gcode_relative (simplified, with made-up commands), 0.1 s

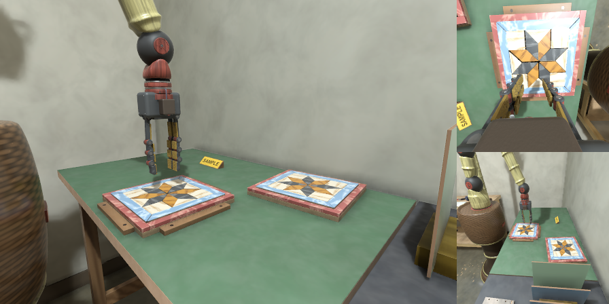R 452 -21 905, 1 0 -100, -100 -7 -1, 45. Camera 206 -588 1059, 62 76 -20, 77 -63 0

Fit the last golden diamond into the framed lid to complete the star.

G91 G1 X-0.3 Y0.0 Z19.9
